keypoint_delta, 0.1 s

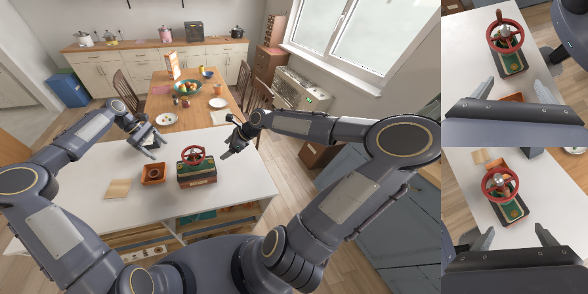R 22 490 441, -54 83 13, 22 0 97, 88. L -273 490 439, 54 83 -13, -23 0 -97, 88. Base. Camera 719, 0 73 68, 100 0 0

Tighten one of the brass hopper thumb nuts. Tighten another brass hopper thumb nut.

done
